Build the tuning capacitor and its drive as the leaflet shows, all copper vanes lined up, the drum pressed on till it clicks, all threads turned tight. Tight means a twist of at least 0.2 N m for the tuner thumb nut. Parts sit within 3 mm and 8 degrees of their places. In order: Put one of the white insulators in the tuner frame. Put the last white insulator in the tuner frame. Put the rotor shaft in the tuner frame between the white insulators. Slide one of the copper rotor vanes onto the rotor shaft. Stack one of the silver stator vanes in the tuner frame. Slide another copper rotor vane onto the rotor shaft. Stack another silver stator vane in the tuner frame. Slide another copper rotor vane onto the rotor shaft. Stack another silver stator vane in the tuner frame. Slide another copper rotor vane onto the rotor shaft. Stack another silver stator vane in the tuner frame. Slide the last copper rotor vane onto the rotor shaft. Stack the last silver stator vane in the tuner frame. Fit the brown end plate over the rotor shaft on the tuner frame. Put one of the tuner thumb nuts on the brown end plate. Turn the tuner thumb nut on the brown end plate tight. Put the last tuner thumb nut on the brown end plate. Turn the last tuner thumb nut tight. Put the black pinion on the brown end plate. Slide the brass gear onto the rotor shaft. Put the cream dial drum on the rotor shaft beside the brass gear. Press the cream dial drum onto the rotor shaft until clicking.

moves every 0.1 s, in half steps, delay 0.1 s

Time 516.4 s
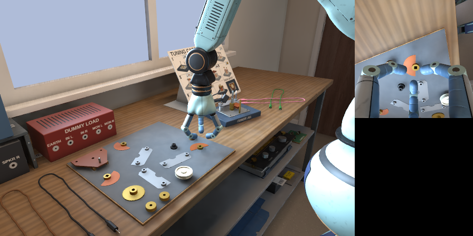C524 R516599425501600500495500400032t500476633i521512633m479512633e551460406

R498512496
R500506500
hold
hold
hold
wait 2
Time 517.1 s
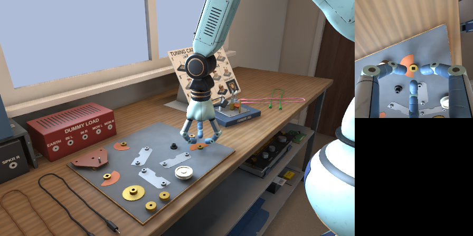C524 R515602425501600500495500400032t500476633i521512633m479512633e549462406

R500506500
R498514500
R498524500
R500530500
R500526500
R500516500
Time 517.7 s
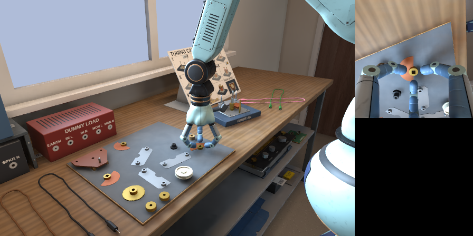C524 R515607425501600500495500400032t500476633i521512633m479512633e546466408

hold
R500502500
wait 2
Rt500506500i496498500m504498500
hold
Ri496498500
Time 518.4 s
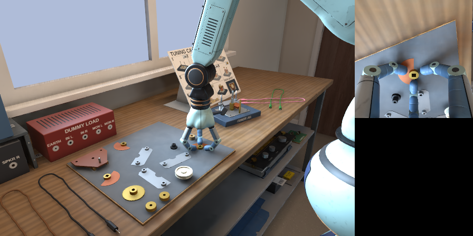C524 R515609425500600500495500400027t500479632i519511633m481511632e545467409

Rt500503501i496498500m504498501
Rt500502501i496498500
Rt500503501i496498500m504498501
Rt500503500i495497500m504498500
Rt500500499i497498498m502499499
Rt500504497i492495494m507496495
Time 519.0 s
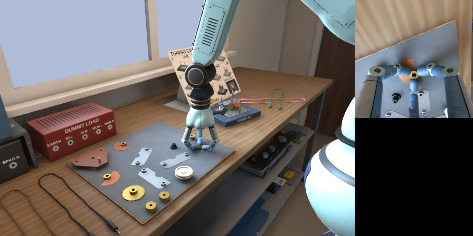C524 R515608425500600500495500400016t500484633i514508634m486508633e545467409

Rt500508494i487493490m512493491
R500502500t500509494i486493489m513493490
Ri487493490
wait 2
R500490500
R502476504
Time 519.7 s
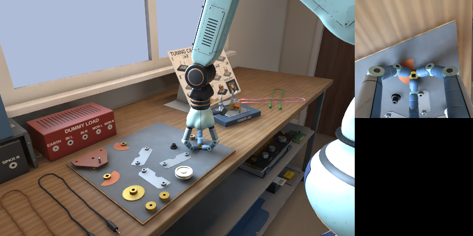C524 R515609425501600500495500400014t500484631i513507632m486507631e545467409

R510460520500504500500
R523450540500510500500
R537446565500526500500
R550450585500546500500
R554454597500564500500
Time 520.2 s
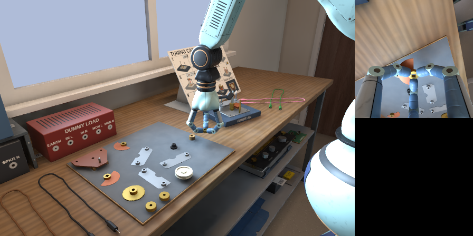C524 R521596435500600500480500402014t500484631i513507632m486507631e554460409

R558454603502578498500
R558454601502582498500
R556454601502582498500
R558458601500582498500
R560460603500582498500
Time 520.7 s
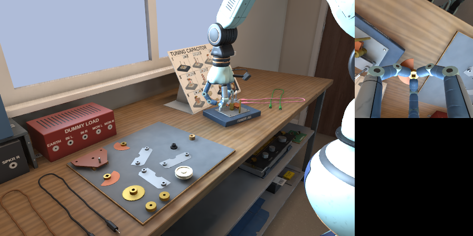C524 R537583463500600500419500441014t500484631i513507632m486507631e568456416

R560468605502576498500
R558476601502566500500
R550490589502546500500
R539504571502524498500
R527512543500510498500
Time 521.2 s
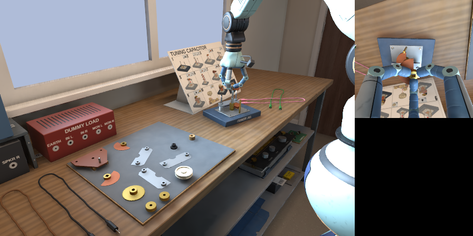C524 R552577489500600500400500496014t500484631i513507632m486507631e576459426

R512514520500504500500
R504510508
R500506502
hold
hold
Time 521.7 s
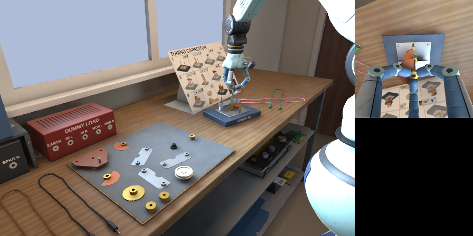C524 R555580494500600499400500499014t500484631i513507632m486507631e577463431

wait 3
R500502500
R500504502500498500500
R500506502
R500506502
R500508500
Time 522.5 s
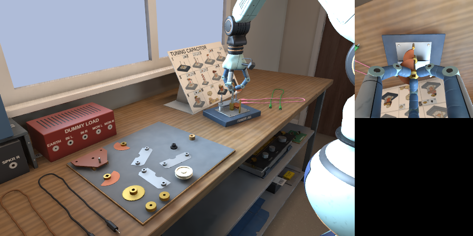C524 R555581494500600500400500498014t500484631i513507632m486507631e577464431

R500510500
R500510500
R500510500
R500512500
R500512500
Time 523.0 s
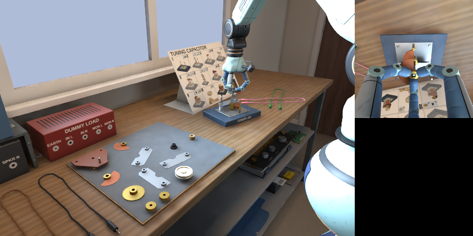C524 R555583494500600500400500498014t500484631i513507632m486507631e576465433

R500512500
R500510500
R500510500
R500510500
R500512500
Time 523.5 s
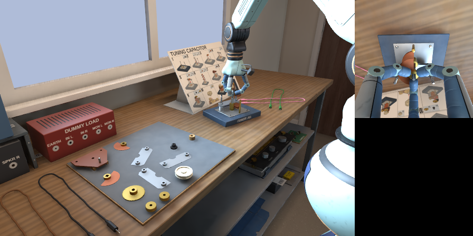C524 R555586494500600499400500498014t500484631i513507632m486507631e576467434

R500512500
R500510500
R500510500
R500512500
R500512500
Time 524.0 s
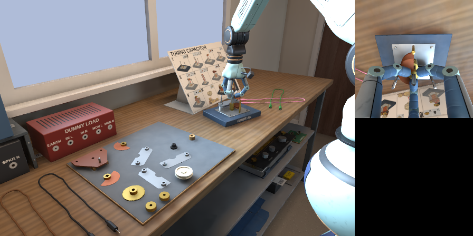C524 R555589494500600499400500498014t500484631i513507632m486507631e575468435

R500510500
R500510500m512492491
R500512500
R500512500
R500510500
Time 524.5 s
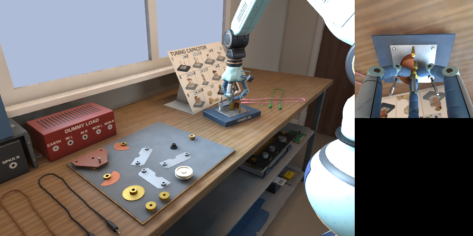C524 R555593494500600500400500498014t500484632i513507632m486507631e575470436

R500510500
R500510500
hold
R502504500
hold
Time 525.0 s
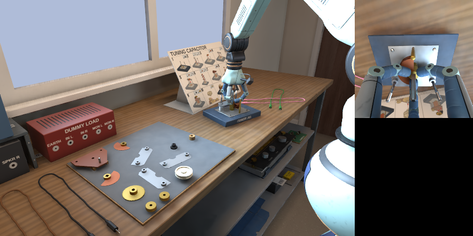C524 R555595494500600500400500498014t500484632i513507632m486507631e574471437

hold
R500502500
hold
Rt500504498i493496496m507496496
R500500500t500501500i499500500m501500500
Rt500498500i502501500m498501500
Rt500496500i504502500m496502500
Rt500496500
Rt500497500
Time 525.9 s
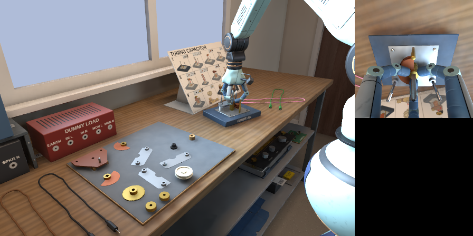C524 R555595494500600500400500498019t500482632i515508632m484508632e574471437

Rm498501500
R500494500
R500484500
R500462500i501501500m500501501
R500440500
